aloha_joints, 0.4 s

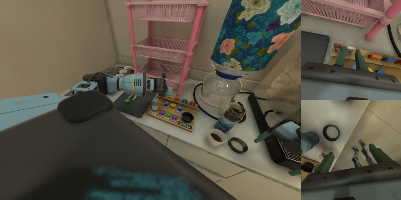R joints 89 43 -77 102 86 -98 92, 450 -216 161, 0 0 -100, -56 -83 0, 100. L joints 76 51 -82 98 33 -65 72, 591 321 88, 68 16 -71, 21 -98 -1, 26. Torso joints 519. Base. Head 39 43. Camera 74 52 548, 57 45 -68, 62 -78 0
[1.319, 0.890, -1.429, 1.715, 0.578, -1.127, 1.250, 0.24, 1.549, 0.755, -1.351, 1.784, 1.496, -1.711, 1.608, 0.91, 0.519, 0.000, 0.000, 0.000, 0.672, 0.753]

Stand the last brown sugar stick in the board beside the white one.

[1.395, 0.953, -1.429, 1.779, 0.659, -1.163, 1.039, 0.24, 1.549, 0.754, -1.351, 1.783, 1.496, -1.711, 1.608, 0.91, 0.519, 0.000, 0.000, 0.000, 0.671, 0.753]
